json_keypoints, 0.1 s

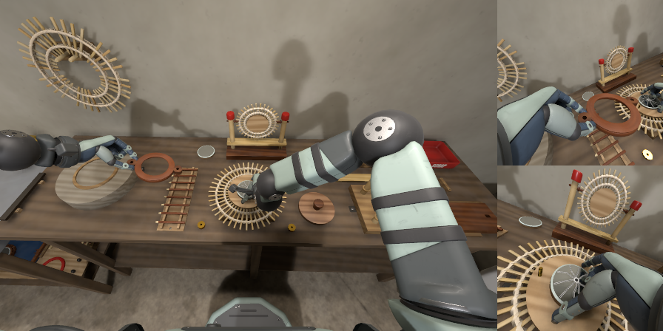R 507 2 60, 15 41 -90, 94 -34 1, 61, tips 13 -11 103, 13 89 104, 5 37 62, -8 34 55. L 463 303 261, -2 -57 -82, -100 3 1, 8, tips 15 -23 105, 13 -51 106, 6 -37 56, -9 -35 50. Base. Head 0 50. Camera 131 2 649, 64 0 -77, 0 -100 0
{"right": {"points": [488.7, -47.3, 168.4, 469.1, 15.3, 60.1, 545.2, -12.1, 60.7], "thumb": [12.8, -10.8, 103.1], "index": [12.6, 88.7, 103.5], "middle": [5.1, 36.5, 61.9], "ring": [-8.2, 33.9, 55.4]}, "left": {"points": [465.4, 370.6, 359.6, 448.4, 303.0, 260.9, 476.7, 302.1, 260.6], "thumb": [14.6, -23.0, 104.6], "index": [12.9, -51.2, 105.6], "middle": [5.8, -36.6, 56.1], "ring": [-8.8, -34.6, 50.0]}, "base": [0.0, 0.0, 0.000], "head": [-0.001, 0.879]}

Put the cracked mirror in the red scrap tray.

{"right": {"points": [488.6, -47.2, 168.2, 473.0, 13.9, 59.8, 541.5, -10.8, 60.5], "thumb": [12.8, -6.3, 104.6], "index": [12.6, 78.7, 105.5], "middle": [5.1, 36.5, 62.0], "ring": [-8.2, 33.9, 55.0]}, "left": {"points": [465.6, 370.9, 359.4, 452.8, 303.1, 260.8, 472.8, 302.5, 260.6], "thumb": [14.4, -29.1, 103.4], "index": [14.2, -45.3, 104.3], "middle": [5.8, -36.7, 55.5], "ring": [-8.8, -35.1, 49.6]}, "base": [0.0, -0.1, 0.000]}
